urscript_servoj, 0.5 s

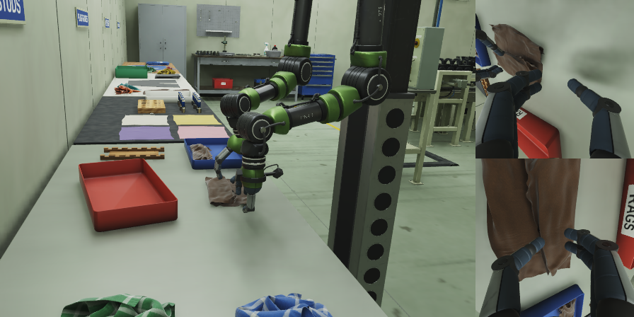R joints -38 -3 84 11 -95 38, 379 -4 871, 39 0 -92, 92 -1 39, 30, tips 0 -24 146, 12 23 147, -12 23 147. L joints 11 -11 91 -4 -78 -100, 369 203 874, 0 -59 -81, 0 81 -59, 40, tips 0 29 146, 12 -28 147, -12 -28 147. Torso joints 830. Base. Camera 637 1257 1316, -22 -93 -29, -98 21 4
servoj([-0.6641, -0.0474, 1.4607, 0.1873, -1.6502, 0.6662]) # right
rq_move(194) # right
set_thumb([0.000, -0.024, 0.146]) # right
set_index([0.012, 0.023, 0.147]) # right
set_middle([-0.012, 0.023, 0.147]) # right
servoj([0.1906, -0.1951, 1.5800, -0.0714, -1.3699, -1.7526]) # left
rq_move(174) # left
set_thumb([0.000, 0.029, 0.146]) # left
set_index([0.012, -0.028, 0.147]) # left
set_middle([-0.012, -0.028, 0.147]) # left
set_torso([0.830])
set_base([0.000, 0.000, 0.0000])

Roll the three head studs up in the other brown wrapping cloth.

servoj([-0.6942, 0.0067, 1.3546, 0.1994, -1.6019, 0.6859]) # right
set_thumb([0.000, -0.025, 0.146]) # right
set_middle([-0.012, 0.023, 0.146]) # right
rq_move(173) # left
